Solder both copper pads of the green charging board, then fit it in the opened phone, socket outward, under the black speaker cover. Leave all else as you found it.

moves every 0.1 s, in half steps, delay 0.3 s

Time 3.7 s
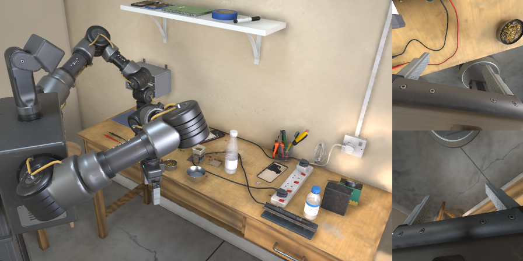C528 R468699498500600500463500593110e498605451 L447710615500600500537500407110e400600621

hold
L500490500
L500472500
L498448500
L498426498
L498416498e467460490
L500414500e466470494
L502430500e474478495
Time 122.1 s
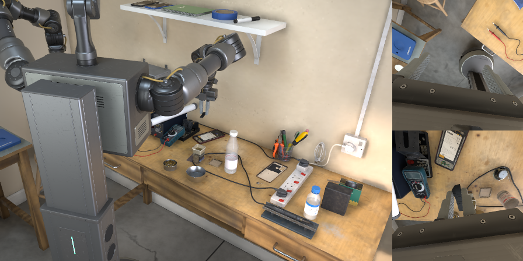C528 R514691643500600500596500472017e533595591 L344659655500600500597500475110e308563611

R494526519500476500500
R497510508500490500500
hold
hold
R502498498
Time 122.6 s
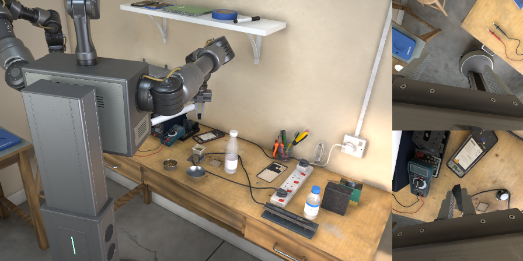C528 R510698650500600500600500501017e526601596 L344659655500600500597500475110e308563611

hold
hold
hold
hold
R505520509500484500500
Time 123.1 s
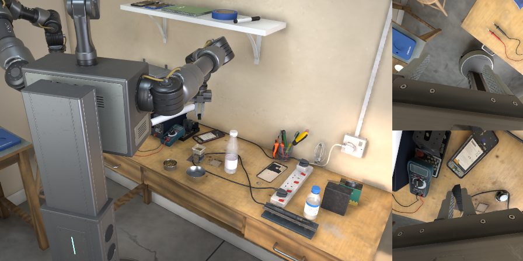C528 R510697650500600500600500501017e526601596 L344659655500600500597500475110e308563611

R508544521500470500500e484542514
R509560527500460500500e474558519
R511562529500460500500e471564521
R511560527500460500500e464560518
R511560526500460500500e460566515
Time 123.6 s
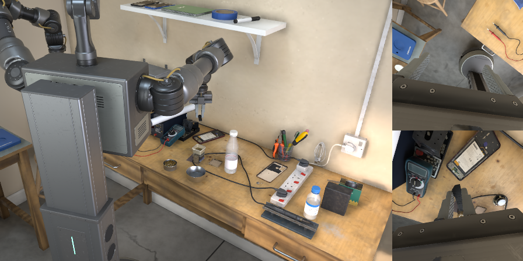C528 R511703652500600500599500514017e523607598 L344659655500600500597500475110e308563611

R511556524502462498500e460562511
R510552521502466500500e456562513
R508540517502474500500
R505530513500482500500
R503512508500490498500
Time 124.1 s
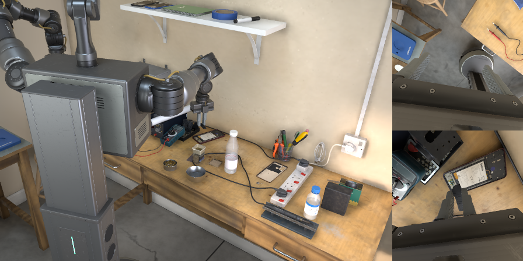C528 R514717659500600500589500546017e513623602 L344659655500600500597500475110e308562611

hold
hold
hold
hold
R489514493
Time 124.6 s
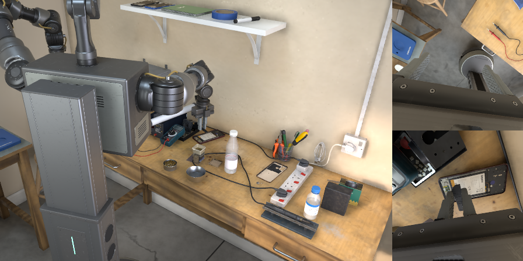C528 R515722661500600500583500556017e508627603 L344659655500600500597500475110e308563611

R478528485
R468540480
R472540483
R479536487
R489528493
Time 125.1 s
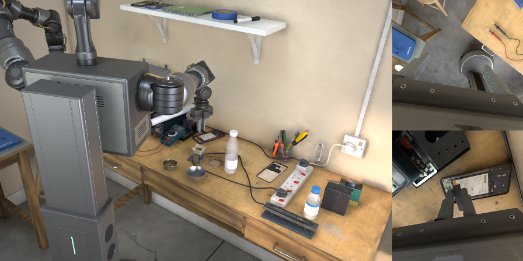C528 R512726659500600500583500555017e509629603 L344659655500600500597500475110e308563611

R496518498
R498512498
R500506500
hold
hold
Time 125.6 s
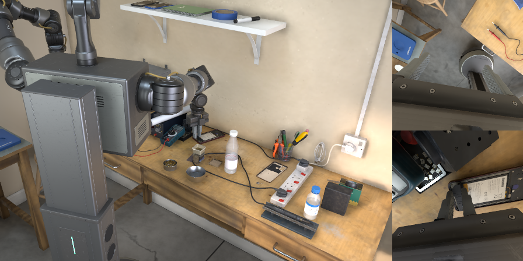C528 R508733657500600500583500555017e508633602 L344659655500600500597500475110e308563611

hold
hold
hold
R498500502
hold
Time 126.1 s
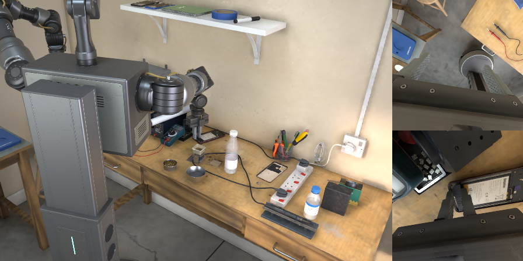C528 R508734657500600500583500555017e508633602 L344659655500600500597500475110e308563611

hold
hold
R500500498500500500505
hold
hold
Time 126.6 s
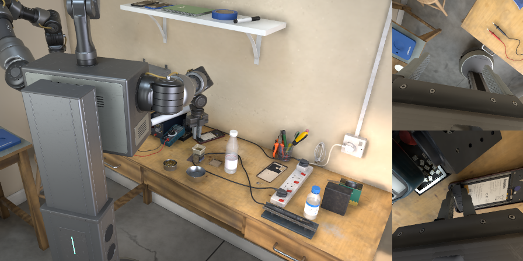C528 R508734657500600500583500555017e507634602 L344659655500600500597500475110e308563611

hold
R500498500
R500488500
R502474500500500500508
R505460495
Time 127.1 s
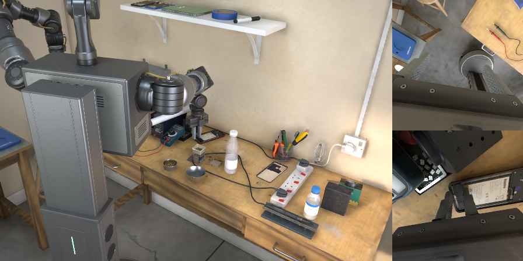C528 R508734657500600500583500555022e507633602 L344659655500600500597500475110e308563611

R507452489500500500514
R510440485
R512436481500500502506
R512444483
R508460487
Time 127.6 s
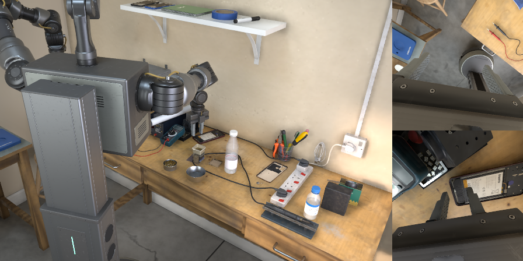C528 R509724656500600500583500556044e515624601 L344659655500600500597500475110e308563611

R503478492
hold
R500500500
hold
hold
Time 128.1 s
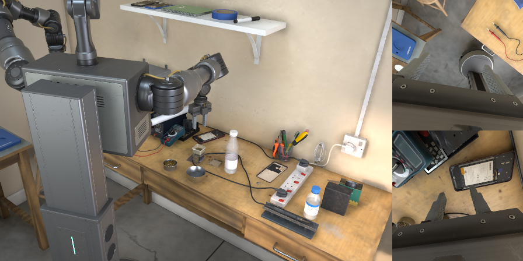C528 R511715653500600500583500556050e522617599 L344659655500600500597500475110e308563611

hold
hold
hold
hold
hold
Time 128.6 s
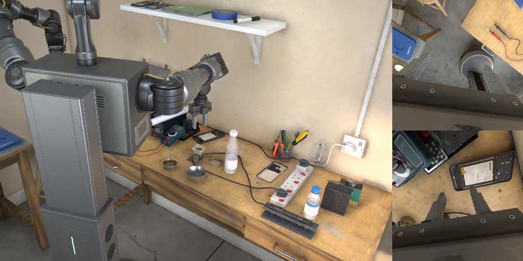C528 R511715653499600500583500555050e522617599 L344659655500600500597500475110e308563611

hold
hold
hold
hold
hold
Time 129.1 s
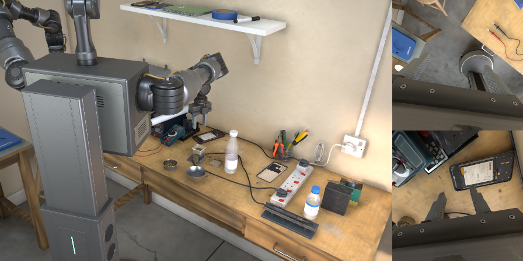C528 R511715653499600500583500555050e522617599 L344659655500600500597500475110e308563611

hold
hold
hold
hold
hold
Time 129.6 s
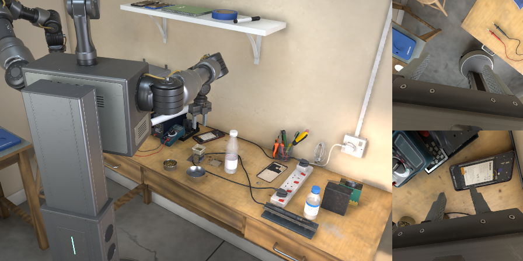C528 R511715653500600500583500555050e522617599 L344659655500600500597500475110e308563611

done
